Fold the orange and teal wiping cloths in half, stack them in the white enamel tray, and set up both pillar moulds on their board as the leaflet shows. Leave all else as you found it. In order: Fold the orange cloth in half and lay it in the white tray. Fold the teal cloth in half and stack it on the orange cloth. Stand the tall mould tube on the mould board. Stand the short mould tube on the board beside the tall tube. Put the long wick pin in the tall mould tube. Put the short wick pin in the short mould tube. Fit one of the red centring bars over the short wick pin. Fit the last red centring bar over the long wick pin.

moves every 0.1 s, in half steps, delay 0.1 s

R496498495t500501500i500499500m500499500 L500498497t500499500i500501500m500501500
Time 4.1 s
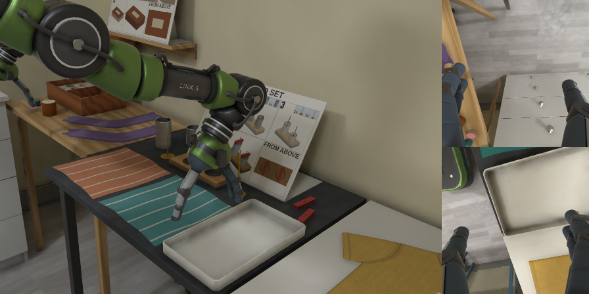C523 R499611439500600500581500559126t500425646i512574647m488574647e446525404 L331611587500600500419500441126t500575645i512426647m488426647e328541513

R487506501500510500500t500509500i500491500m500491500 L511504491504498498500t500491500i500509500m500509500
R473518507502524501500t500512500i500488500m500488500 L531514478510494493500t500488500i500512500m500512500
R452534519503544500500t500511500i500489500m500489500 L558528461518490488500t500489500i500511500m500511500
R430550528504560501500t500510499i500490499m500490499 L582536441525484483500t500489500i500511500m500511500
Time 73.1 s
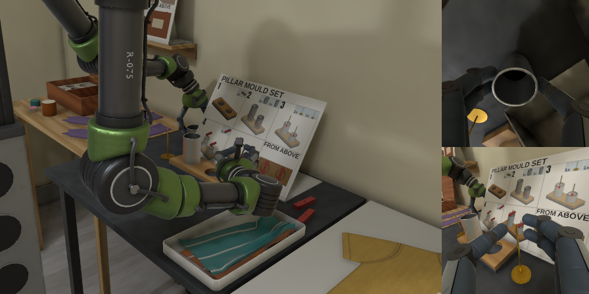C523 R518610506514500599599500486020t500481645i512518647m488518646e463577401 L484634609500600500600500498051t500536645i512468647m488467647e423558537

L500474497t500487498i500507499m500507499
L500464497i500508498
L499468499t500488497i500510498m500510498
hold
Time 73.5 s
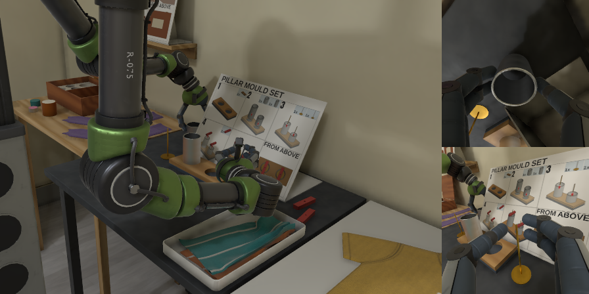C523 R518610506514500599599500486020t500481645i512518647m488518646e463577401 L484630609500600500600500498049t500533645i512467647m488467647e423559535

Lt500489498
hold
hold
L491474495500498500500
L481448488500496497500
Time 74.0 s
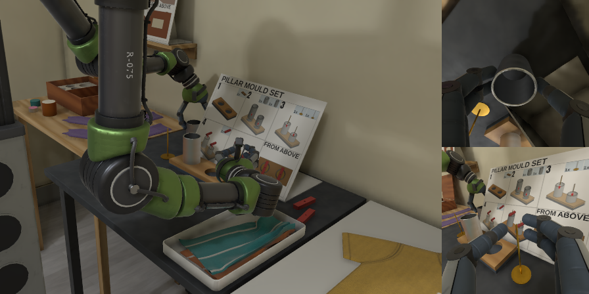C523 R518610506514500599599500486020t500481645i512518647m488518646e463577401 L484630609500600500600500498049t500533645i512467647m488467647e423559535

L463420472497490494500
L451404453496486490500
L460402429496486490500
L481410407497490492500
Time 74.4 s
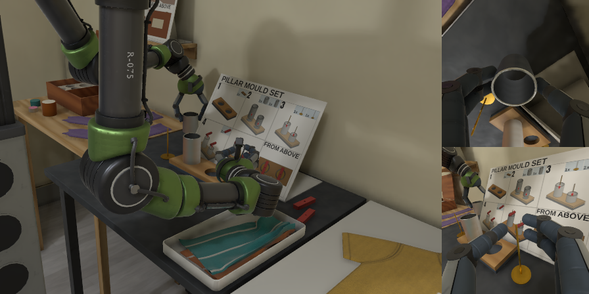C523 R518610506514500599599500486020t500481645i512518647m488518646e463577401 L478617605504600499600496504049t500533645i512467647m488467647e416566527

L518428392500494494500
L549446386
L576466387501502499500
L588480388
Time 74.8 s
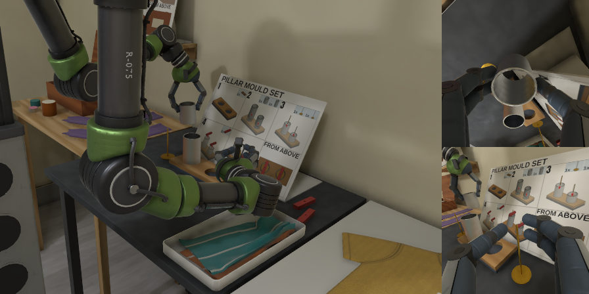C523 R518610506514500599599500486020t500481645i512518647m488518646e463577401 L481606588507600499599493507049t500533645i512467647m488467647e414571515

L594492391501504501500
L593502389501504501500
L581514384503506503500
L567528378501506504500
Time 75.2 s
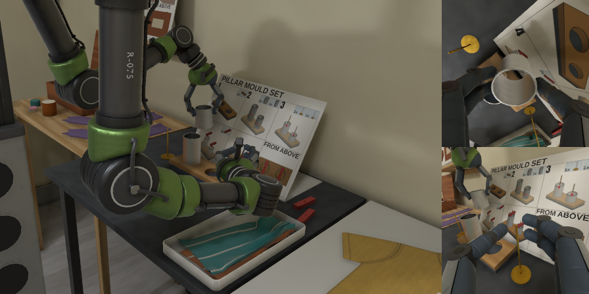C523 R518610506514500599599500486020t500481645i512518647m488518646e463577401 L496605571506600500600494505049t500533645i512467647m488467647e417572509

L546542375502506507500
L527554376500506508500
L509570384500506508500
L499578400499506507500
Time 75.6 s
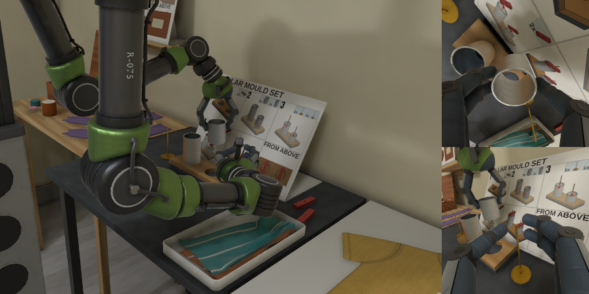C523 R518610506514500599599500486020t500481645i512518647m488518646e463577401 L504612551502600501600498502049t500533645i512467647m488467646e415574500

L493576427499506504500
L491564452
L492540476499502501500
hold
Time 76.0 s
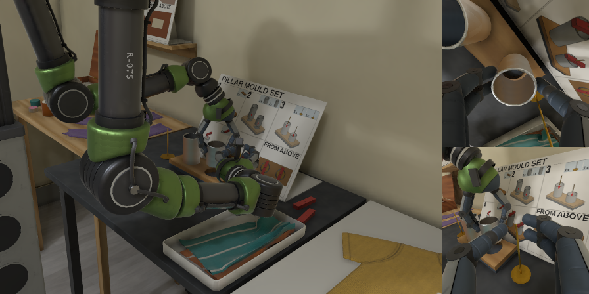C523 R518610506514500599599500486020t500481645i512518647m488518646e463577401 L503624539499600501600501499049t500533645i512467647m488467646e411576496

hold
L499500499
hold
hold
hold
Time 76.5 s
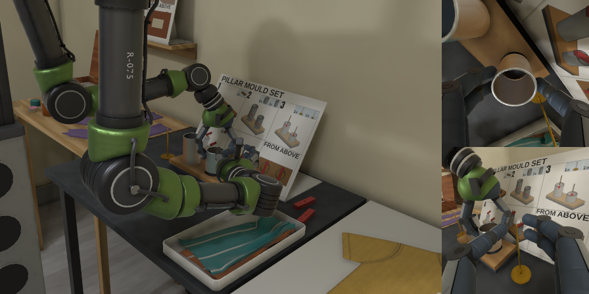C523 R518610506514500599599500486020t500481645i512518647m488518646e463577401 L503626538499600500600501499049t500533645i512467647m488467646e411576496

hold
L497498500
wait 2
L497500500
L497506500
L497510500
L497512500500500497500
L497512500
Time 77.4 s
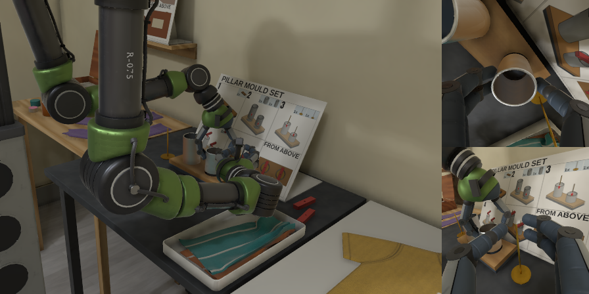C523 R518610506514500599599500486020t500481645i512518647m488518646e463577401 L503627538499600500600501499049t500533645i512467647m488467646e411576496

L497514500
L497514500
L499514499
L499514499
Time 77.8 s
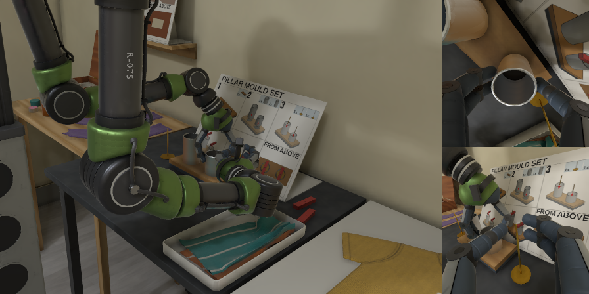C523 R518610506514500599599500486020t500481645i512518647m488518646e463577401 L503629539500600500600500499049t500533645i512467647m488467646e410576496

L499512499
hold
hold
hold
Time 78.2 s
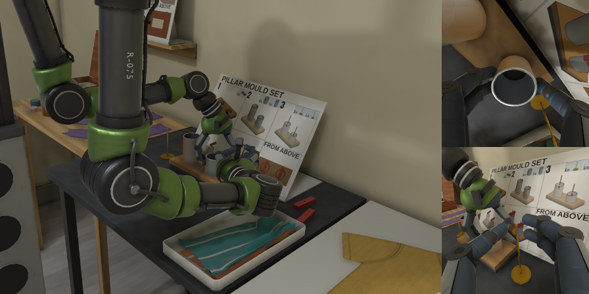C523 R518610506514500599599500486020t500481645i512518647m488518646e463577401 L503631539500600500600500499049t500533645i512467647m488467646e410576496

hold
R497518494 Lt500494499i500505499m500505499
R497536492 Lt500499500i500501500m500501500
R499544499 Lt500502500i500498500m500498500
R502538513 L499496499t500503500i500497500m500497500
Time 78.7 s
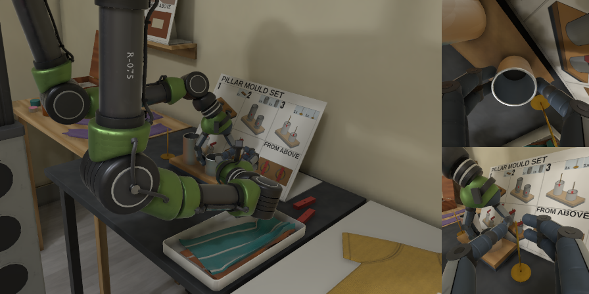C523 R518613505514500599599500486020t500481645i512518647m488518646e464578402 L503631539500600500600500499051t500534645i512466647m488466647e410576496

R502524530 L499476499t500504500i500496500m500496500
R505512541t500504500i500495500m500496500 L499454499t500507500i500494500m500494500
R504502545t500505500m500495500 L496438499501502499500
R505500541i500494500 L486436497507504496500t500495500i500505500m500505500
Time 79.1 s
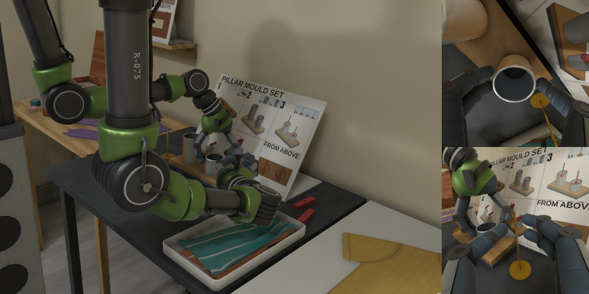C523 R519617510514500599599500486017t500483645i512516647m488517647e469578405 L503627538500600500600500499061t500540645i512462647m488462647e410576496

R501498528t500505500i500494500m500495500 L460446495522510485500t500488500i500512500m500512500
R500498514t500505500i500494500m500495500 L432458493541516475500t500488500i500512500m500512500
Rt500505500i500494500m500495500 L409476493555522466500t500488500i500512500m500512500
Rt500505500i500494500m500495500 L397490498563526463500t500488500i500512500m500512500
